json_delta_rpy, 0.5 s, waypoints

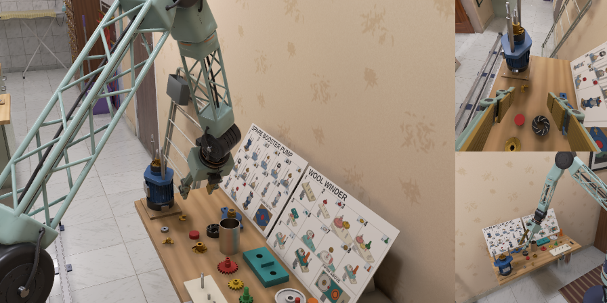R 847 -18 168, 46 41 -79, 67 -74 0, 78. Base. Camera -425 -557 913, 87 29 -40, 32 -95 0

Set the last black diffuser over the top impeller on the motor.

{"arm": {"position": {"x": -5.0, "y": -70.3, "z": -92.4}, "rotation": {"roll": -0.3, "pitch": -0.3, "yaw": -0.4}}}
